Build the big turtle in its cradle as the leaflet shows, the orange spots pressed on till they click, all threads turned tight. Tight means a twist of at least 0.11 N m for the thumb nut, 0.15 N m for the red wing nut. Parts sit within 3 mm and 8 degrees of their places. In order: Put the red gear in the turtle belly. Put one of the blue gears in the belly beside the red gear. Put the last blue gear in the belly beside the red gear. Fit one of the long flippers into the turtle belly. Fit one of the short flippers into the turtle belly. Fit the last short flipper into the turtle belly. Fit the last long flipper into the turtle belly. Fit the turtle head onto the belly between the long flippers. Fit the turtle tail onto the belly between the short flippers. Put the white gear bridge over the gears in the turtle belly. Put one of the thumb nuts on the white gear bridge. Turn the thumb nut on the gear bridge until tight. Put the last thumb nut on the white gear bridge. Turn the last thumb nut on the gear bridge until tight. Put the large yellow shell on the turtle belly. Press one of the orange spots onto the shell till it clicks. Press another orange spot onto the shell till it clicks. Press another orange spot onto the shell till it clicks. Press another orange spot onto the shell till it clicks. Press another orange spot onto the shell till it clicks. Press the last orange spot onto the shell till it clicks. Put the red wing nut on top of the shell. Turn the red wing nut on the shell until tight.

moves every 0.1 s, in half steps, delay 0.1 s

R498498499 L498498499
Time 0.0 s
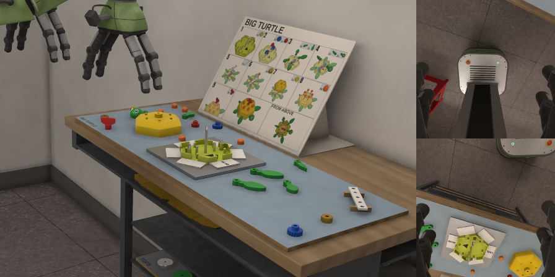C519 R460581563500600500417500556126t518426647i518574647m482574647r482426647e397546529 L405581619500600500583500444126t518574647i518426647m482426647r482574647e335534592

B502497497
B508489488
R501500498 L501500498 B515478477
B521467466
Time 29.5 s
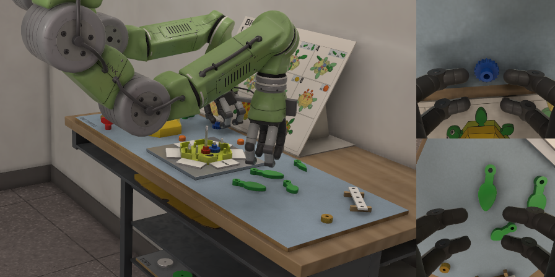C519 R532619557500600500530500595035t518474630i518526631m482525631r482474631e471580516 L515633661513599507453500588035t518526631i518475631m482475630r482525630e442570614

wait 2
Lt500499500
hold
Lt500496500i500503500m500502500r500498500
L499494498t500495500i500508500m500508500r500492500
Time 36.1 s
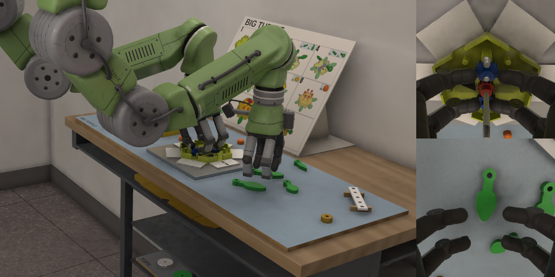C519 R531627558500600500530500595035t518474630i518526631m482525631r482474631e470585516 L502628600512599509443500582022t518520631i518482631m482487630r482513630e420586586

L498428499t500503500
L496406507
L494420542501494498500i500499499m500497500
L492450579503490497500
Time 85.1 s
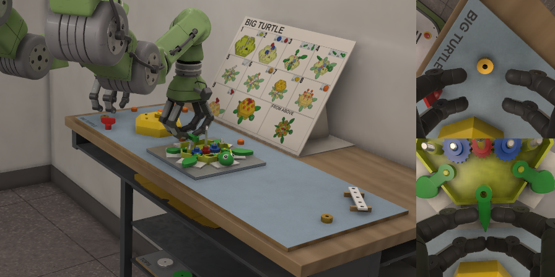C519 R491627617500600500417500444011t519486631i518513631m482507629r482493629e466571544 L441627665501600500530500595039t518528631i518473631m482473631r482527630e403580599

R499510498
R501510498
R501510498
R501510498
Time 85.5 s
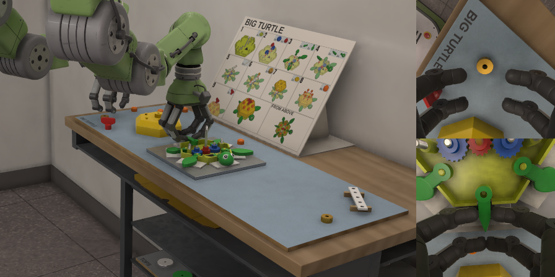C519 R491630618500600500416500445011t519486631i518513631m482507629r482493629e466571545 L441627665501600500530500595039t518528631i518473631m482473631r482527630e403580599

R499508498
hold
hold
hold
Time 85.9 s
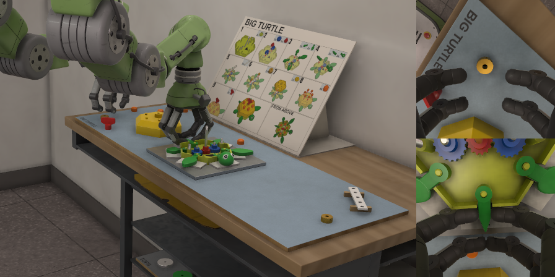C519 R491631618500600500416500446011t519486631i518513631m482507629r482493629e465572545 L441627665501600500530500595039t518528631i518473631m482473631r482527630e403580599

Rt500502499i500497499r500501500
R501496496t500501500i500499500m500499500r500501500
Rt500499500i500501500m500501500r500499500
R499492498t500498500i500501500m500502500r500498500
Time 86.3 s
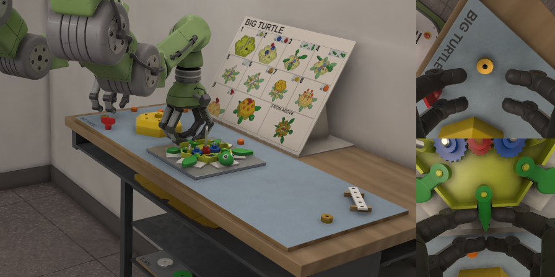C519 R491631617500600500416500445013t519485632i518514632m482507629r482493630e465572545 L441627665501600500530500595039t518528631i518473631m482473631r482527630e403580599

R499478498t500497500i500502500m500503500r500497500
R504460495500502500500t500497499i500503499m500504500r500496500
R517430484500504500500t500493500i500508499m500511501r500488501
R533410472500506500500t500495499i500506499m500511501
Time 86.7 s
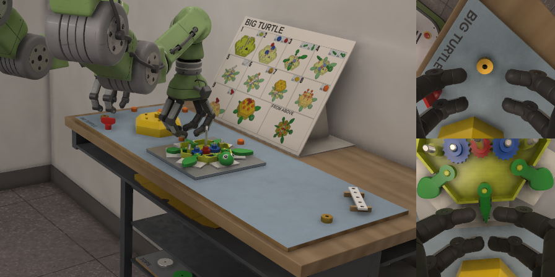C519 R492624617500600500416500446018t518482631i518516631m482511629r482490630e466571544 L441627665501600500530500595039t518528631i518473631m482473631r482527630e403580599

R555418453500512500500m500509501r500491501
R574440438498514499500t500500499
R587464427498516501500m500502500r500498500
R592484424498518501500
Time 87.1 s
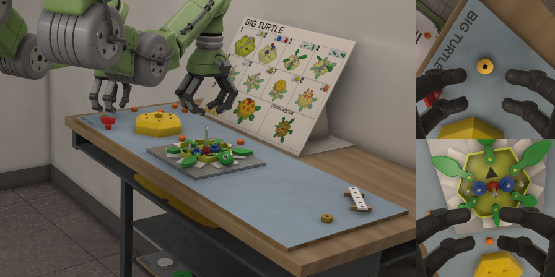C519 R505609606501600501411501454027t518478630i518521631m482521630r482480631e469566540 L441627665501600500530500595039t518528631i518473631m482473631r482527630e403580599

R592500422498518499500r500499500
R592508422498518499500
R592516422498518499500
R591520422498518499500
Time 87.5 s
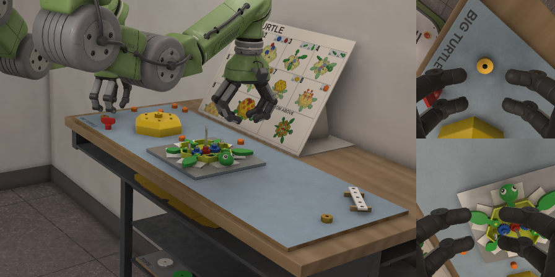C519 R525609590500600500406500466027t518478630i518522631m482521630r482479631e476566533 L441627665501600500530500595039t518528631i518473631m482473631r482527630e403580599

R590522423499518498500
R590526423501518498500
R590528423501518498500
R590526423499518498500
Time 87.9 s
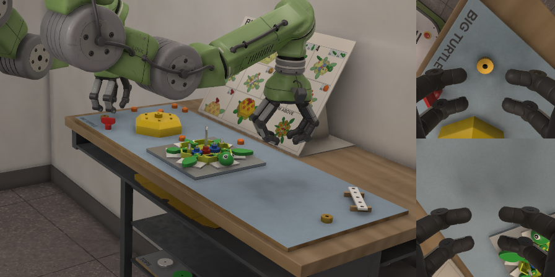C519 R547615571500600500402500481027t518478630i518522631m482521630r482479631e485567527 L441627665501600500530500595039t518528631i518473631m482473631r482527630e403580599

R590526423499518498500
R589524425501518498500
R589524425501518498500
R587524427501518498500
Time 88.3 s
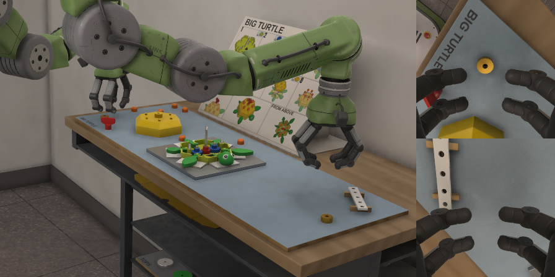C519 R565621557499600500400499493027t518478630i518522631m482521630r482479631e494567524 L441627665501600500530500595039t518528631i518473631m482473631r482527630e403580599

R564518443501514498500
R539510465499508498500
R517504484
hold
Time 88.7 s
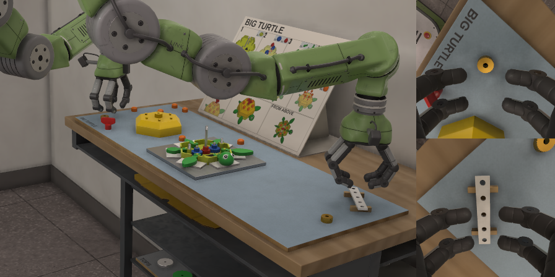C519 R577624546499600500400499502027t518478630i518522631m482521630r482479631e504563521 L441627664501600500530500595039t518528631i518473631m482473631r482527630e403580599

hold
hold
hold
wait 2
R498498501
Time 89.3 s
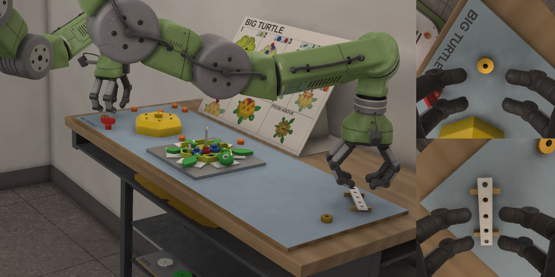C519 R577624546500600500400500502027t518478630i518522631m482521630r482479631e504564521 L441627665501600500530500595039t518528631i518473631m482473631r482527630e403580599

hold
hold
hold
R498510499
R498520499
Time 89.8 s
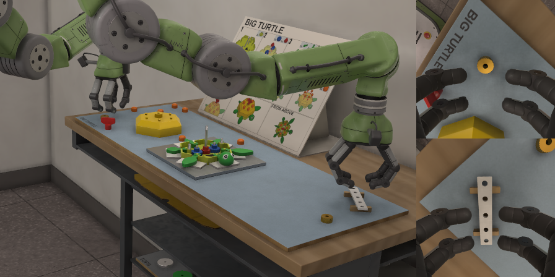C519 R577624546500600500400500502027t518478630i518522631m482521630r482479631e504564521 L441627665501600500530500595039t518528631i518473631m482473631r482527630e403580599

R496526499
R498526499
R498522499501502498500
R498512499
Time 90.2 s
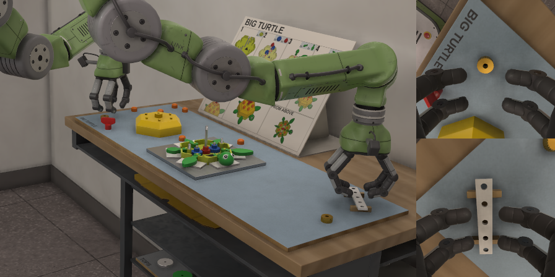C519 R577630546500600500400500502027t518478630i518522631m482521630r482479631e504565521 L441627665501600500530500595039t518528631i518473631m482473631r482527630e403580599

R496506499
R499500498
hold
hold
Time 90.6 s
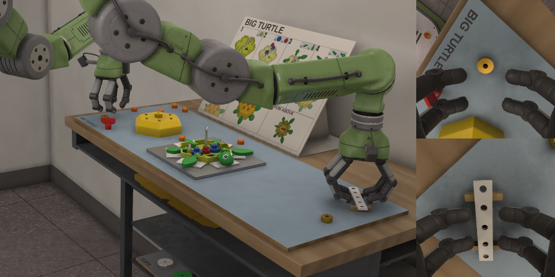C519 R577632546500600500400500502027t518478630i518522631m482521630r482479631e504566521 L441627665501600500530500595039t518528631i518473631m482473631r482527630e403580599

Rt500503500i500497500m500497500r500503500
Rt500505500i500495500m500495500r500505500
Ri500495500r500505500
Rt500503500i500495500m500495500r500505500
Rt500502500i500495500m500495500r500505500
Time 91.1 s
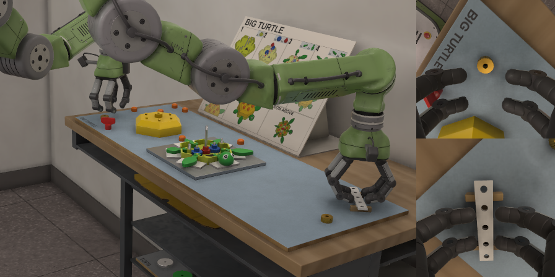C519 R577632546501600500400501502017t518483630i518517631m482516630r482483631e504566521 L441627665501600500530500595039t518528631i518473631m482473631r482527630e403580599

Rt500502500
Rt500503500
R498500499t500499500i500499499m500499499r500502499
Rt500501498i500495497m500495497r500505497
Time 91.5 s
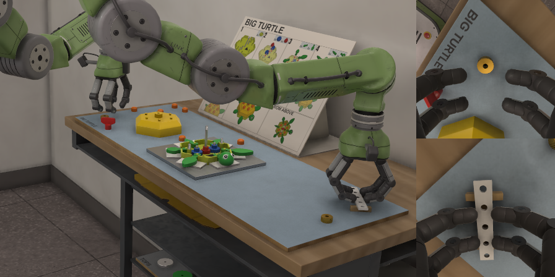C519 R577632546501600500400501502013t518485631i518514631m482514631r482486631e504566521 L441627665501600500530500595039t518528631i518473631m482473631r482527630e403580599

Rt500501498m500494497r500506497
Rt500502499
Ri500494497r500507497
Rt500503499i500493497m500493497
Rt500504498i500492496m500492496r500509496
Rm500491496r500510495
Rt500505498i500491495m500490495
Rt500505497i500490494r500511494
hold
R498498499
R493484502500496500500
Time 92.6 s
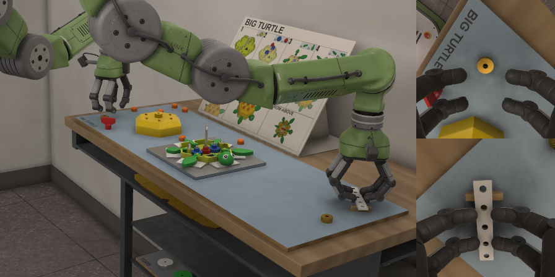C519 R577632546500600500400500502012t518485630i518513630m482514630r482485631e504566521 L441627665501600500530500595039t518528631i518473631m482473631r482527630e403580599

R485466508500488500500
R452458532500464500500
R417458558500438500500
R399466571499424502500
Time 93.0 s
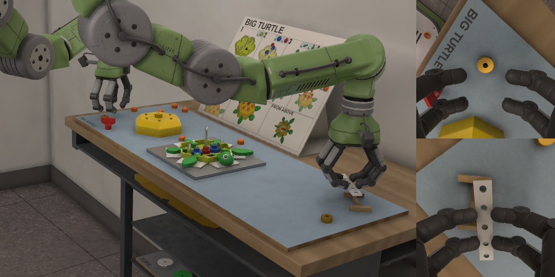C519 R570625551501600500401501483012t518485630i518513630m482514630r482485631e500566521 L441627664501600500530500595039t518528631i518473631m482473631r482527630e403580599

R396470573499420502500
R397474571499418502500
R400476568499418502500
R400476568499418502500
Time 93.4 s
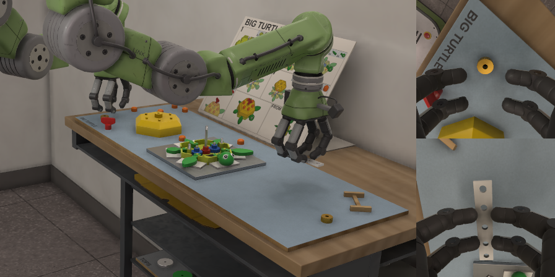C519 R548619567501600500429501430012t518485630i518513630m482514630r482485631e486568524 L441627665501600500530500595039t518528631i518473631m482473631r482527630e403580599

R403474566499420502500
R405474565499420502500
R405476565499418502500
R407476563499418502500
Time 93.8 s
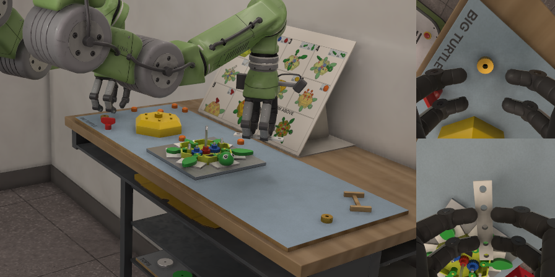C519 R528613582501600500481500402012t518485630i518513630m482514630r482485631e475566527 L441627665501600500530500595039t518528631i518473631m482473631r482527630e403580599

R410476562501420502500
R412484563501420502500
R419496560499424502500
R445512541499448502500
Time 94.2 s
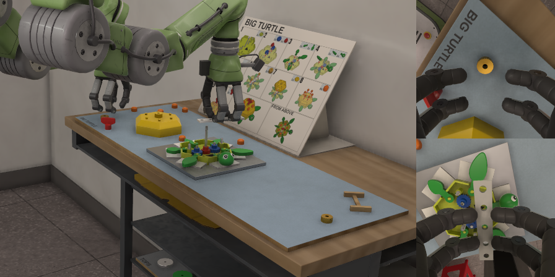C519 R508610596501600500541499409012t518485630i518513630m482514630r482485631e469563531 L441627665501600500530500595039t518528631i518473631m482473631r482527630e403580599

R472524519501474502500
R491518504
R498506499
hold
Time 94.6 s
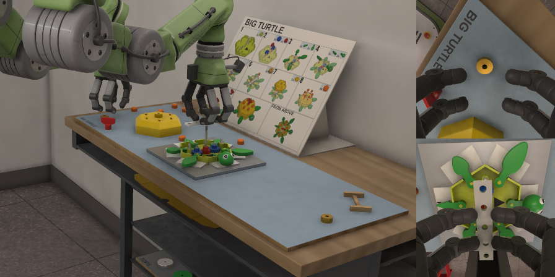C519 R503613601500600500557500418012t518485630i518513630m482514630r482485631e467563533 L441627665501600500530500595039t518528631i518473631m482473631r482527630e403580599

hold
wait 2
R499498496
hold
R501498496
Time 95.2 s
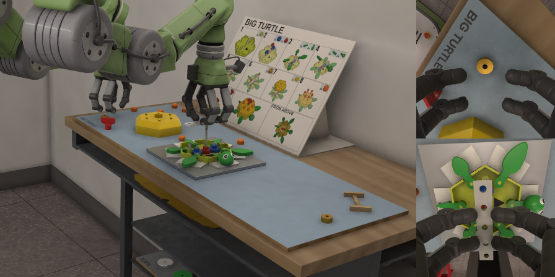C519 R503613601500600500557500418012t518485630i518513630m482514630r482485631e467563533 L441627665501600500530500595039t518528631i518473631m482473631r482527630e403580599

hold
hold
R499500498
L499504498t500495500i500505500m500505500r500495500
R501504498 L499514498
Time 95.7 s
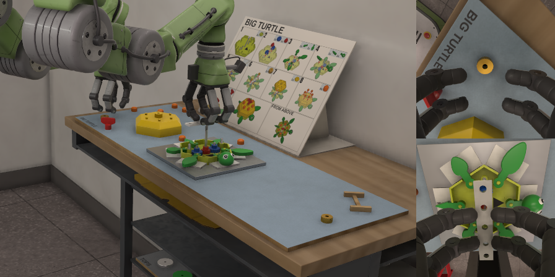C519 R503613600500600500557500418012t518485630i518513630m482514630r482485631e467563533 L441627665501600500530500595039t518528631i518473631m482473631r482527630e403580599

R501508498 L499522498t500495500i500505500m500505500
R501510498 L499526498t500501500i500501500m500501500r500499500
R501516498 L499524498t500499498i500505498m500505498r500496498
R501522496 L499516498502500501500t500499500i500501500m500501500r500499500
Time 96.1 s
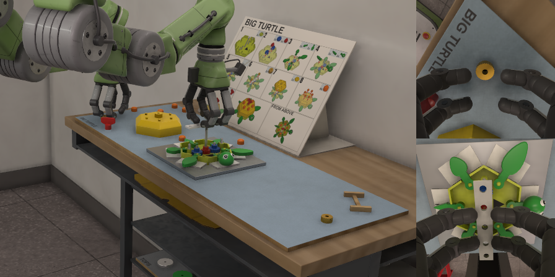C519 R503615600500600500557500418012t518485630i518513630m482514630r482485631e467565533 L441633665501600500530500595030t518523631i518478631m482478630r482523630e403582598

R499524498 L501508498t500498499i500505498m500505498r500495499
R499526498 L501502498t500499501i500499501m500499501r500501501
R499534496500500500500 Lr500501501
R499538496
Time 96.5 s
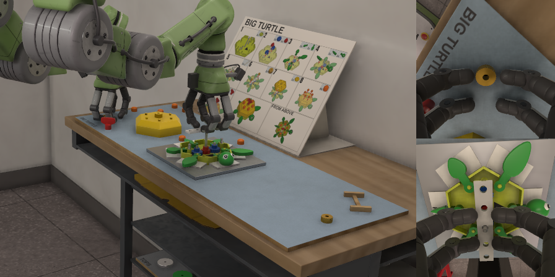C519 R503618601500600501557501418013t518485629i518514629m482514629r482485629e467566533 L441634664500600500530499595025t518522630i518481629m482481629r482520630e403582598

R499544496
R500548494
R500524500
R497508497
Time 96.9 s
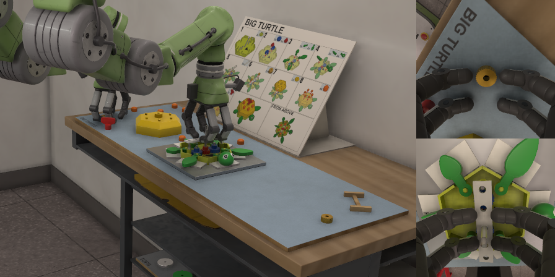C519 R503624600500600500557500418013t518484630i518513629m482513630r482485630e467568533 L441635665500600500530500595027t518521631i518479630m482479630r482521631e403582598

R497506495
R499508498t500506497i500491497r500512494
R499506498
hold
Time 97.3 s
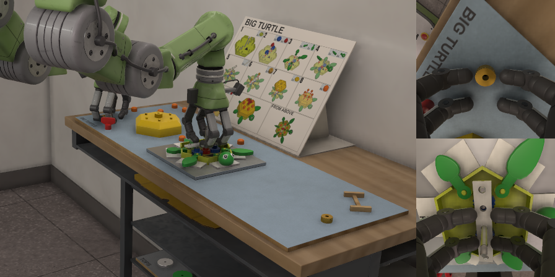C519 R503626600500600500557500418013t518484630i518513629m482513630r482485630e467569532 L441635665500600500530500595027t518521631i518479631m482479630r482521631e403582598

hold
R501500498
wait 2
R499498498t500504497i500493497m500492496r500510495 Lt500497500i500503500m500503500r500497500
Rt500502499i500497499m500497498r500503498 Lt500495500i500505500m500505500r500495500
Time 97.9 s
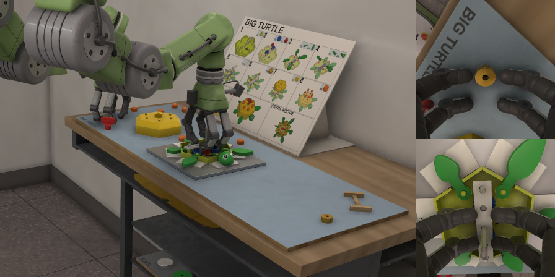C519 R503627600500600500557500418013t518484630i518513629m482513630r482485630e467569532 L441635665500600500530500595027t518521631i518479631m482479631r482521631e403582598

R501496498t500499500i500501500m500501500r500499500 Lt500495500
R501492498t500498500 Li500505500m500505500r500495500
R499478498500502500500t500497500i500503500m500503500r500498500 Lt500497500i500505500m500505500r500495500
R500460494500504500500t500495500i500507500m500507500r500495500 Lt500502500i500501500m500501500r500499500
